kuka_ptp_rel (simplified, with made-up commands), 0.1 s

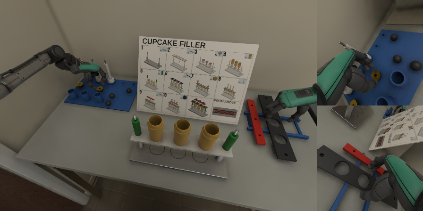R joints 77 48 -82 45 123 -81 -99, 549 -357 850, -1 0 -100, 2 100 0, 64, tips 15 7 125, 24 86 126, 6 86 125, -10 40 66, -22 39 59. L joints 61 52 -54 56 93 -54 -42, 617 410 850, 0 0 -100, -86 51 0, 30, tips 15 -24 124, 23 -69 125, 6 -70 125, -10 -40 66, -21 -39 59. Torso joints 269. Base. Head 11 43. Camera 124 16 1320, 65 14 -75, 19 -98 -2

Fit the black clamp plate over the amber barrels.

R: GRIP(63.7)
L: PTP_REL {A1 -0.05, A2 -0.17, A3 0.02, A4 -0.23, A5 -0.01, A6 0.07, A7 -0.14}
L: GRIP(30.8)
